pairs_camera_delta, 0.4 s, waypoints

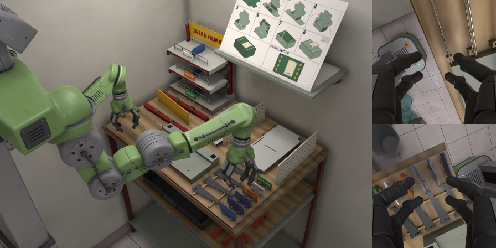R 180 200 1417, -2 90 44, -94 14 -32, 48, tips 18 -37 147, 18 27 147, -18 27 147, -18 -27 147. L -251 5 1721, 7 76 64, 94 -27 22, 48, tips 18 37 147, 18 -26 147, -18 -26 147, -18 26 147. Base. Camera 2062, -6 -76 -64

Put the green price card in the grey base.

R: position x=+36 y=-19 z=+42 rotation rx=+0.4 ry=-11.7 rz=-14.4 grip=-30 thumb thumb_x=+0 thumb_y=+21 thumb_z=+0 index index_x=+0 index_y=-12 index_z=+0 middle middle_x=+0 middle_y=-12 middle_z=+0 ring ring_x=+0 ring_y=+12 ring_z=+0 | L: position x=-20 y=-25 z=+58 rotation rx=-0.9 ry=-14.7 rz=-12.3 grip=-31 thumb thumb_x=+0 thumb_y=-21 thumb_z=+0 index index_x=+0 index_y=+12 index_z=+0 middle middle_x=+0 middle_y=+12 middle_z=+0 ring ring_x=+0 ring_y=-12 ring_z=+0 | base forward=+0 left=+0 turn_left=+0.0
